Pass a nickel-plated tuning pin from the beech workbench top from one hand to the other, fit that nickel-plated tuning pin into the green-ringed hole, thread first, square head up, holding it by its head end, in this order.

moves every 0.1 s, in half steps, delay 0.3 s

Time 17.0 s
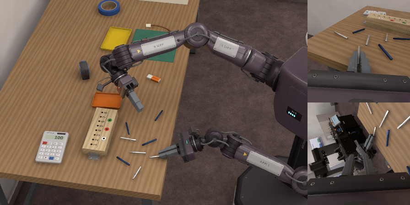C546 R483841568554546429483588544021e536797625 L500876542406531486485500599006e632872510

R518504494500500498500e500506510 L526420517516522512500
R520504494500500498500e500508514 L521414528520532516500
R518506496500498498500e500508508 L509424538524538519500
R516506494 L499442542528542521500
R516506492500498498500 L491454546528544521500e490492508
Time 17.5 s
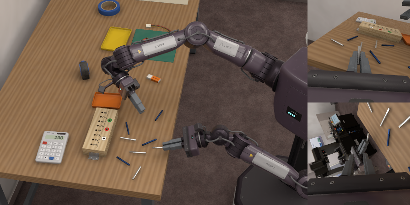C546 R486842567555545430483588544021e536797627 L504859547403522509506487599006e636876508

R518506494502498496500 L491460546526542519500
R516506496 L493466540522536518500
R512502498 L497474530518526514500
R508498498 L500486516510514506500
L502494504
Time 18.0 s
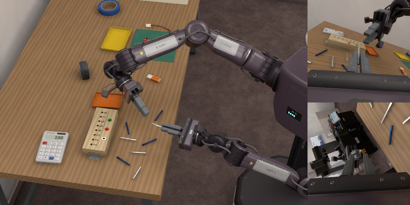C546 R489844565557544431485588544021e537797629 L502849558410501544542470586006e634875511

R506498500
L502498500500500502500
hold
hold
R522504492 L504498500
